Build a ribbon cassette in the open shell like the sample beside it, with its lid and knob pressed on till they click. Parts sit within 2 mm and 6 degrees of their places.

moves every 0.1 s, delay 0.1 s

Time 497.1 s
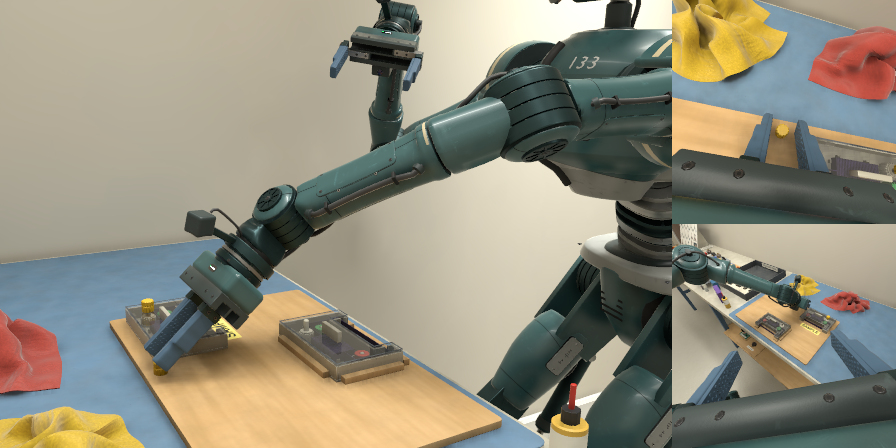C514 R514507529474546415404484521110e529546614 L452586429436568464450500587029e553515433

L500502500
L500500500
L500500500500500500471
hold
hold
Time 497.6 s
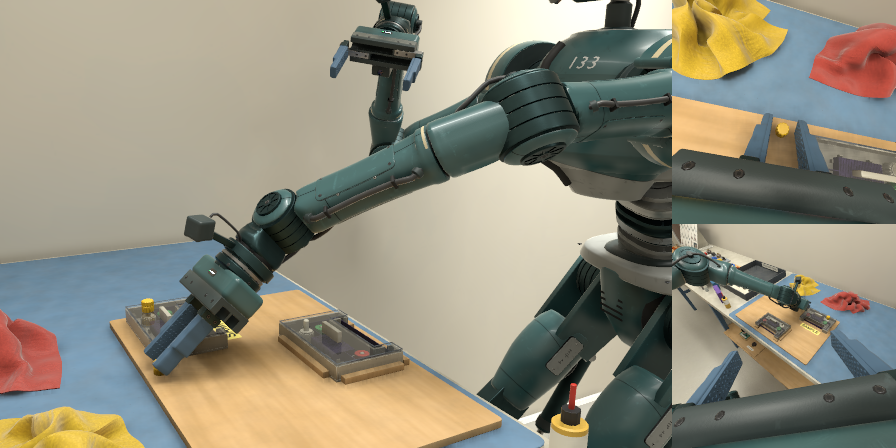C514 R514507529474546415404484521110e529546614 L452587429436568464450500587023e553516433

hold
hold
hold
L500494500
L500485500
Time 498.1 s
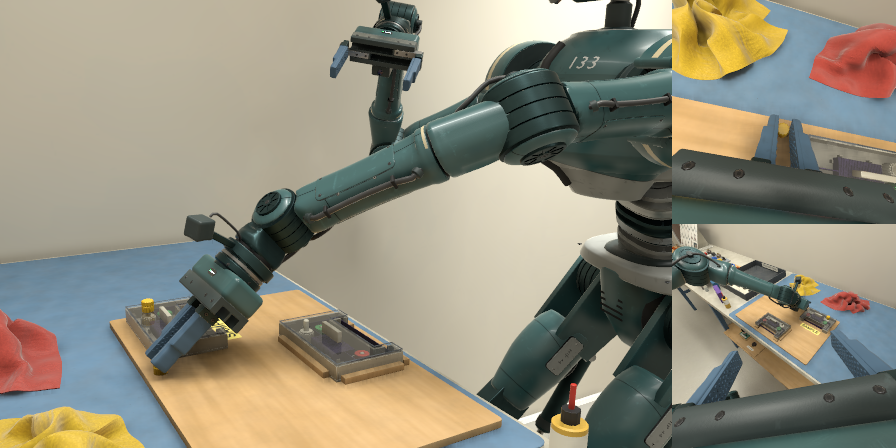C514 R514507529474546415404484521110e529546614 L452587429436568464450500587015e553515433

L502475501
L507471504500501500500
L517473509500504500500
L530480517500508500500e519473476
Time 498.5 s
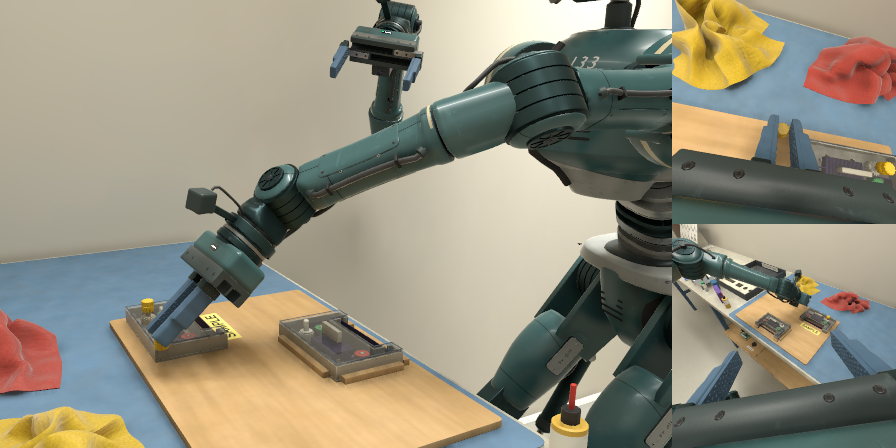C514 R514507529474546415404484521110e529546614 L454576430436568464451500587015e557507427

L539489521500510500500e522478474
L543496524500510500500
L544500524500511500500
L544501524500511499500
